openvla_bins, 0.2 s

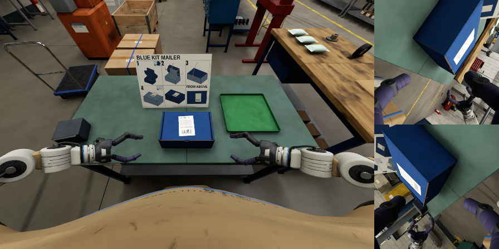R 193 95 515, -73 -5 69, 13 97 21, 74, tips 0 -48 145, 0 43 147. L -202 92 518, 77 -3 64, 24 -91 -34, 69, tips 0 44 146, 0 -42 147. Base. Head -2 56. Camera 614, 0 -55 -83

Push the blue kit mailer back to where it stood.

142 121 116 128 128 128 143 128 129 129 128 128 128 115 121 116 128 128 128 141 128 128 128 128 128 128 128 128 128 128 128
